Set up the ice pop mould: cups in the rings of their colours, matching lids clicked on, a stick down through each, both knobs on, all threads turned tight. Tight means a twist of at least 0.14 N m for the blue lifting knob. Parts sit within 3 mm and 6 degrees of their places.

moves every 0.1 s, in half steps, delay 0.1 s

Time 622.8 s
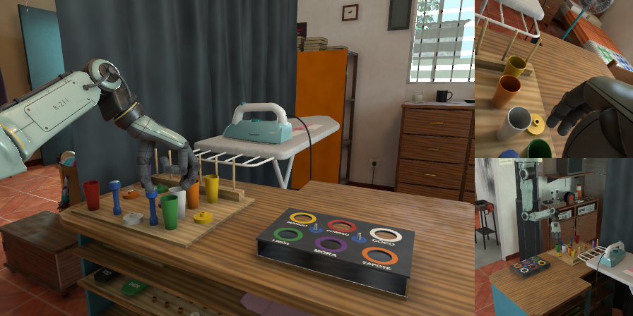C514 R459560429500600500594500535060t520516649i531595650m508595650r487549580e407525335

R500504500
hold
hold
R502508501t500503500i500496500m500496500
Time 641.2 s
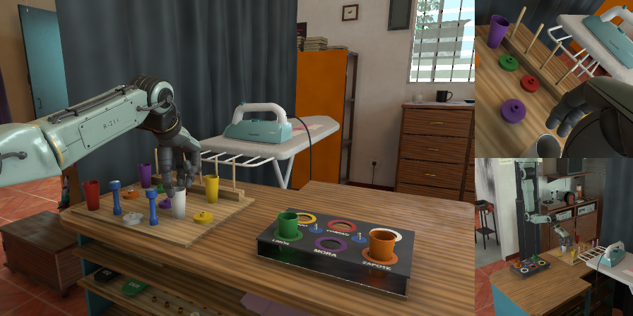C514 R462567444500600500530500595049t520522649i531590650m508591649r487548580e411525344

R500510500t500504500i500496500m500496500
Rt500504500i500496500m500496500
Rt500504500i500496500m500496500
Rt500505500i500496500m500496500
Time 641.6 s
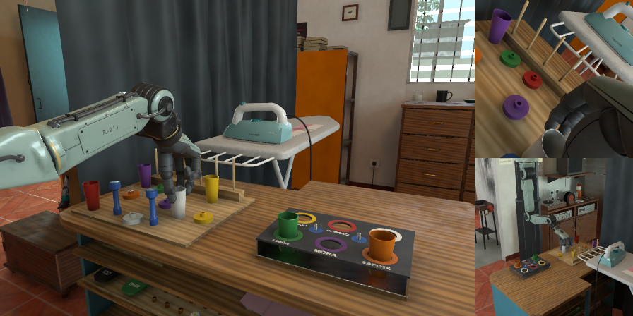C514 R462570444500600500530500595039t519527649i531585650m508586649r487548580e410525343

Rt500505500i500496500m500496500
Rt500500499i500501500m500496500
Rt500503499i499499500m499500500
Rt501507498i499498499m500499499r500500499
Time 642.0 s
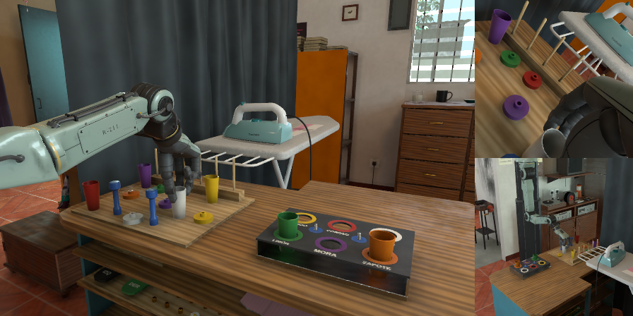C514 R462570444500600500530500595035t519529649i531582650m508582650r487548580e410525343

R500498500t501509499i499496499r500500496
R500488500t501506499i500497499m500498499
R500474500i500497500r500500496
R507460498500504500500r500500497
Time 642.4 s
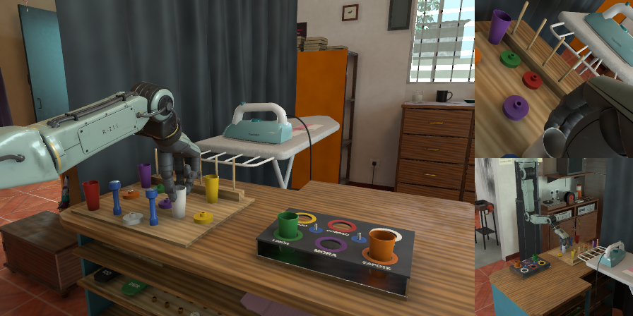C514 R462569444500600500530500595033t519530648i531583650m508583649r487548576e411525343

R517454493500508500500t500504500r500501497
R537466484500512500500
R561482475499514502500r500501498
R588490463499516502500
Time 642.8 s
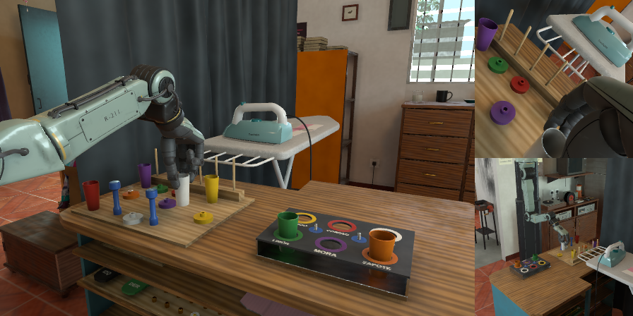C514 R466561443501600500535500594034t519530649i531583650m508582649r487549573e412525344

R607490455500518500500
R615488451501520498500t501505499r500501500
R617488450498522499500
R617488450498522499500r500501500
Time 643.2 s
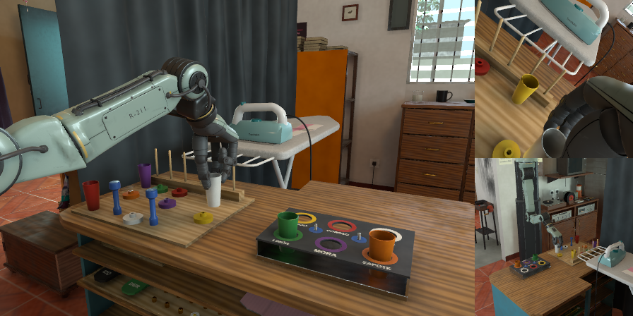C514 R488558433499600501548499588034t519530649i531582650m508582649r487550572e417524348

R618488452499520497500
R618488452499520497500
R619488450499522497500
R619488450499522497500
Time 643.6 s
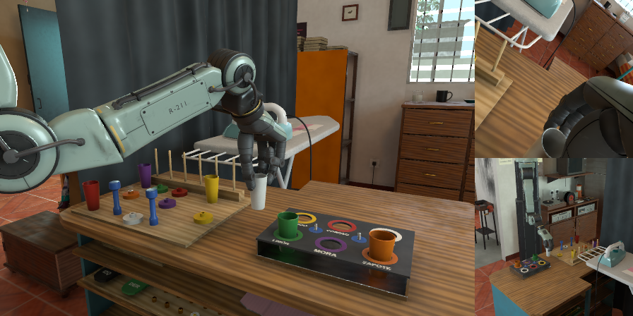C514 R514556423499600500561500579034t519530649i531583650m508582649r487551571e429522352

R619488450499522497500
R618488452499522497500
R617488452501522498500
R617486452501520498500
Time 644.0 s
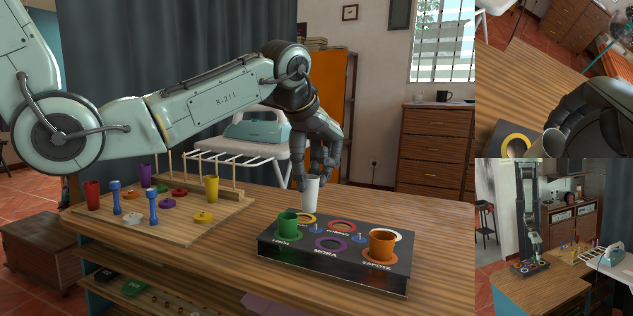C514 R540553411499600500573500568034t519530649i531583650m508582649r487551571e445517355

R614486453499520497500
R599488461499518497500
R579494469499516497500
R553512479499512497500
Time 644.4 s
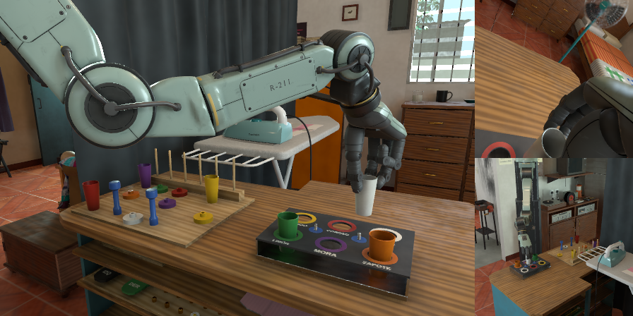C514 R564551401499600500582501557034t519530649i531583650m508582649r487551571e462508355

R531528489499510497500
R514534496501508498500
R502528501501504498500
R497516501
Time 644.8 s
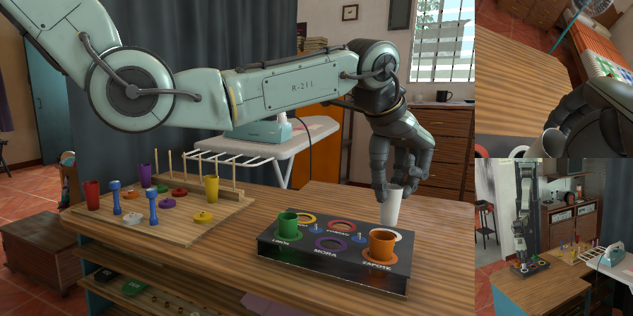C514 R573555398499600500587500550034t519530649i531583650m508582649r487551571e467505355

R499506502
hold
hold
R496508499
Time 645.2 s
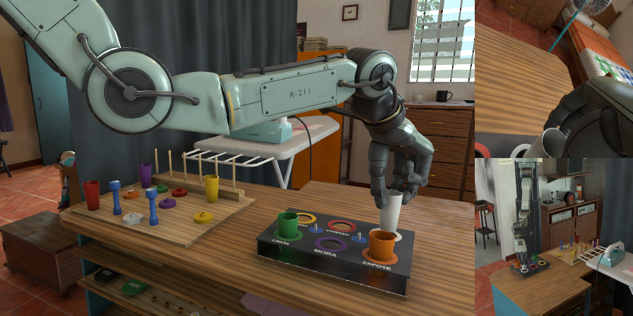C514 R573558398500600500587500550034t519530649i531583650m508582649r487551571e466505355

R494520498503502499500
R496534499
R498542499502500501500
R500538500
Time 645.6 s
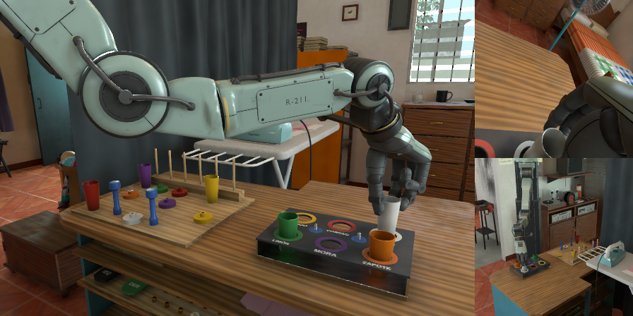C514 R572562398500600501587499549034t519530649i531583650m508582649r487551571e465506355

R502530501
R500520500
R500512500
R500506500
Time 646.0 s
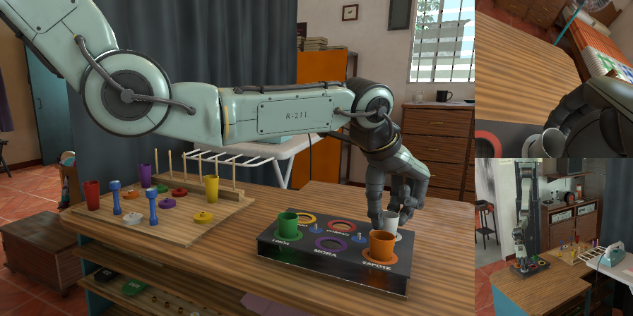C514 R572569398500600502587499549034t519530649i531583650m508582649r487551571e465506355

R500502500
hold
Rt500505499i499497499
Rt500504499i499498499m500499500
R499500502t500501500i500499500
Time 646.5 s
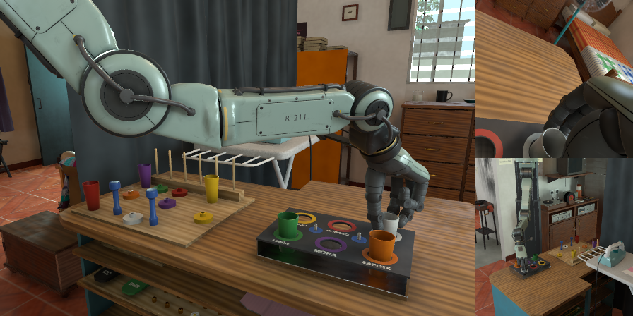C514 R572570398500600502587499549033t519530649i531582650m508582649r487551571e465506355

R499498502t501500500i501500500m500501500
Rt500499500i500501500
R500496500i500501500m500501500
R500484500t500499500i500502500m500501500
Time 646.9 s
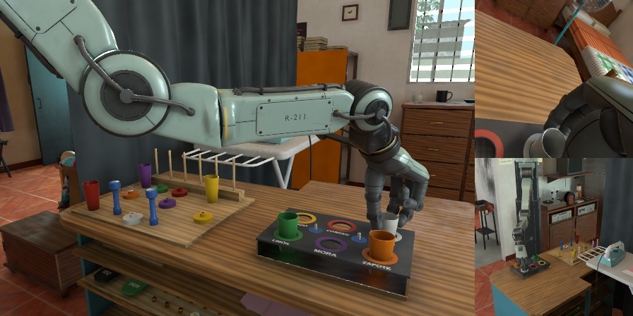C514 R572569398500600502587499549036t519529649i531583650m508583649r487551571e465506355

R500470500t500497500i500503500m500503500
R500448500500504500500t500493500i500506500m500507500r500499502
R495430503500510500500t500491500i500508500m500510500r500498505
R480436517500514500500t501491500i500509500m500510500r500499506
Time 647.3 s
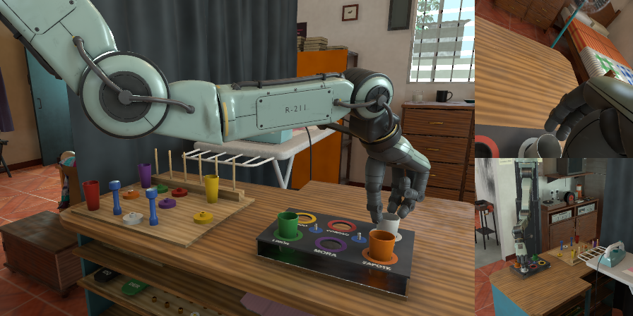C514 R572563398500600502588499548042t519526649i531587650m508587649r487550572e465507355

R460454533499518502500m500506500r500499505
R435476552499518502500m500502500r500500503
R417490568497520501500
R403498578497522501500r500500501
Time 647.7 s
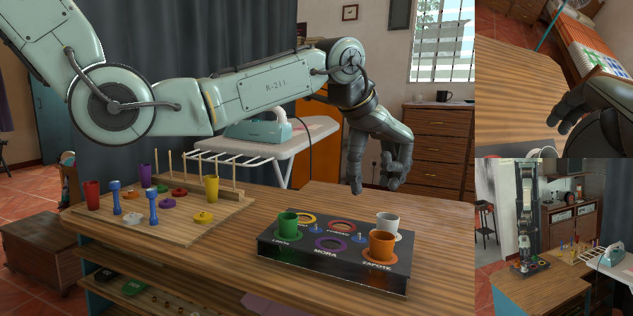C514 R564552405500600502593499537060t520517649i531596650m508596650r487549578e458510358

R398496582500522500500
R396498582499522502500
R398498582499522502500
R397496584499522502500
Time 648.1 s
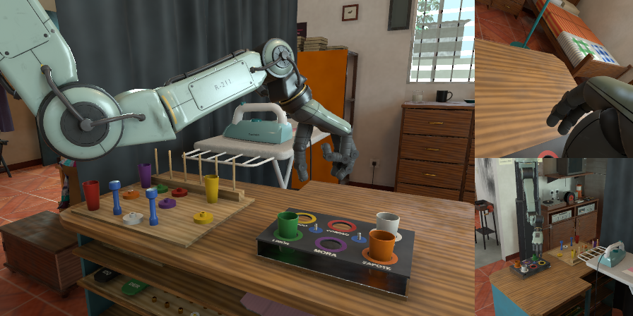C514 R542551422501600501598499520060t520517649i531596650m508596650r487549579e444516364

R397496584499522502500
R398496582499522502500
R398498582499522502500
R397496584499522502500
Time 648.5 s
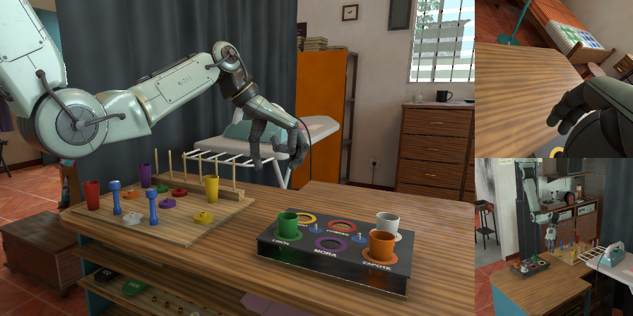C514 R519550440501600501600499502060t520517649i531596650m508596650r487549579e435516371

R397496584499520502500
R400496583499520502500
R403498578499522504500
R417502568499520504500
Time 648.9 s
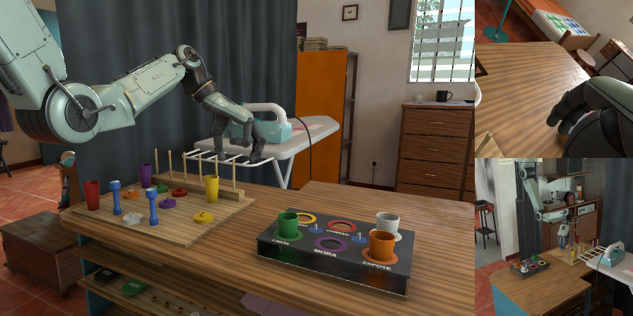C514 R496549458501600501599499486060t520517649i531596650m508596650r487549579e429513382

R435512552499516502500
R460538531499514502500
R482560515499514502500
R494554504499510502500
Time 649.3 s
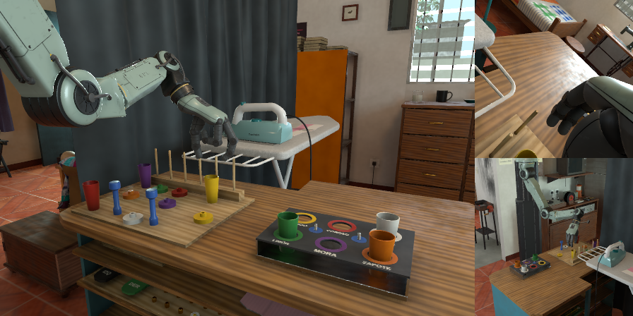C514 R482553470501600500596499472060t520517649i531596650m508596650r487549579e425508393

R499536502
R500518500
hold
R501500498
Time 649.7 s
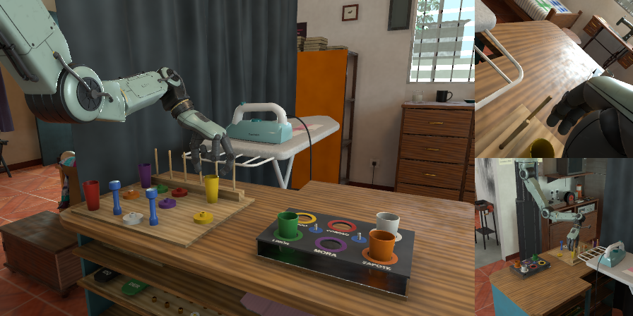C514 R481562471500600499595500468060t520517649i531596650m508596650r487549579e425507394

hold
R500502500t500502500i500498500m500499500
R500508500t500505500i500495500m500495500
R500516500
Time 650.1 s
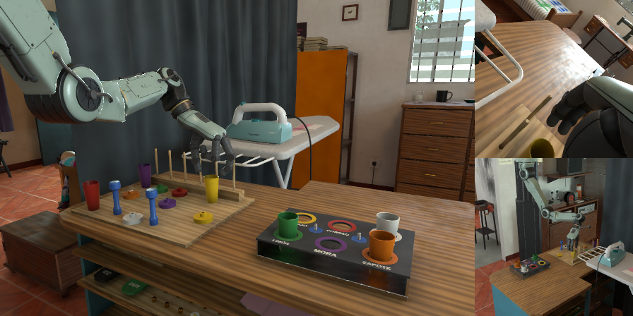C514 R481562470500600500595500468060t520517649i531596650m508596650r487549579e425507394

R501526498t499505500i500495500m500495500
R500534500t499504500i500495500m500496500
R500530500t500504500i500495500m500496500
R500520500t500504500i500495500m500496500
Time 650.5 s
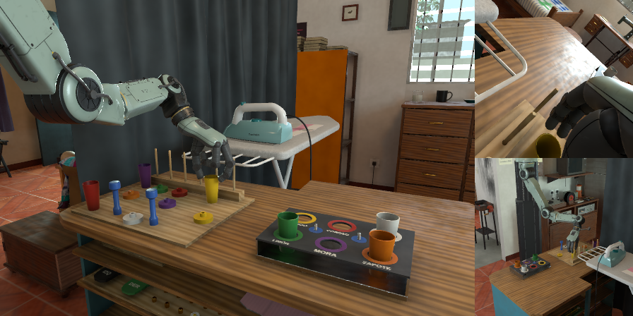C514 R481568470500600499595500468048t519523649i531589650m508590650r487549579e425507394

R500510500t500505500i500495500m500496500
Rt500505500i500495500m500496500
Rt500505500i500495500m500496501
Rt500505500i500494500m500496501
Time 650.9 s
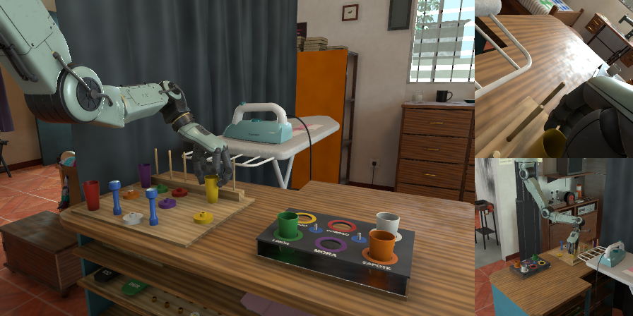C514 R481570470500600500595500468037t519528649i531583650m508585650r487549579e425507394

Rt500500499i500499500m500495500
Rm500494499
Rt501506499i499496499m500498499
Rt501511499i499494499m500498499r500500498
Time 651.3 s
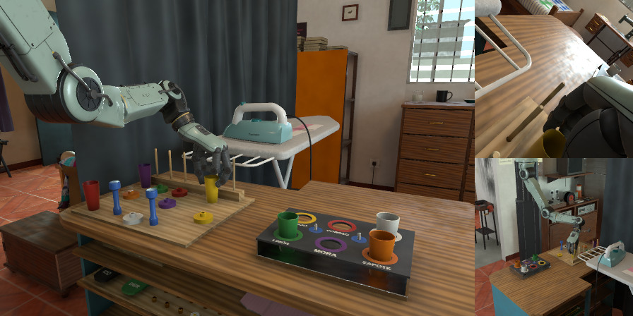C514 R481570470500600500595500468034t519527649i531581650m508580650r487549579e425507394

R501498498t500509499i499496499m500500499r500500496
R500486500m500498499
R500470500r500500496
R501446498500492500500t501507499i500495499
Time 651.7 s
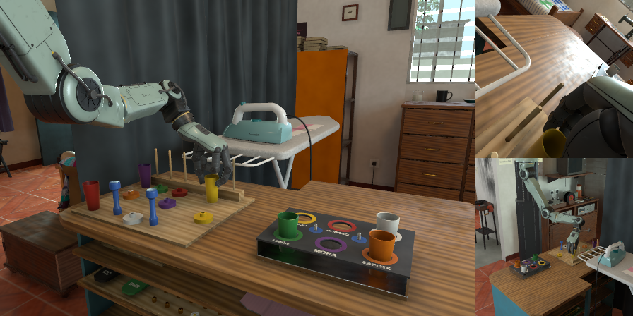C514 R481569470500600500595500468032t519529649i531581650m508581650r487549576e425507394

R507432492500486500500r500501497
R524438476500482500500
R545456458500480500500
R570472434500478500500t502508498i499495499m500497499r500501499
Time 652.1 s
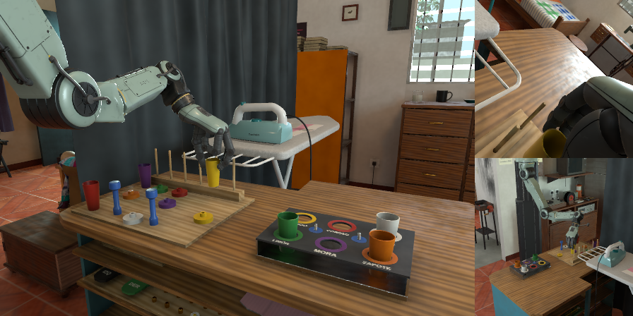C514 R483556468500600500597500477032t519529649i532580650m508581650r487549572e425510390

R587480421500476500500
R593482413500474500500
R594482411500472500500r500500499
R594482411500472500500
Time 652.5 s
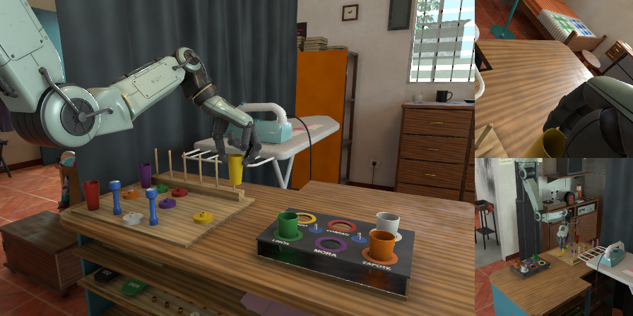C514 R501551452500600500600500495032t519530649i531580650m508581650r487550572e429516377

R596480411501474498500
R593480413499474497500
R590484416499474497500
R576492428501478498500
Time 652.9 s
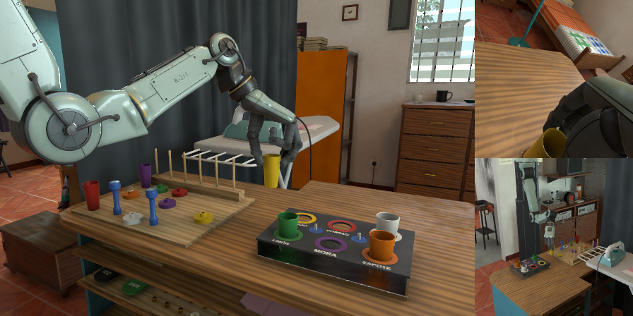C514 R522547432499600500599501516032t519530649i531580650m508581650r487550571e435518366

R558506443500480500500
R536534467498482499500
R517558487501484498500
R504556495501488498500
